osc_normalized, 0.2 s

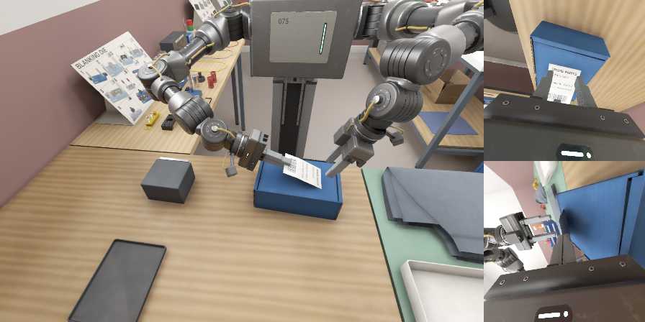R 588 -13 126, 3 94 -34, -2 -34 -94, 0. L 591 104 132, -3 -37 -93, 100 -4 -2, 43. Base. Camera 1053 -21 578, -70 -17 -69, -19 98 -5

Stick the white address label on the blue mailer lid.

[-0.001, -0.030, -0.059, 0.000, 0.000, 0.000, 1.00, 0.003, -0.112, -0.071, 0.000, 0.000, 0.000, 0.23, 0.000, 0.000, 0.000]
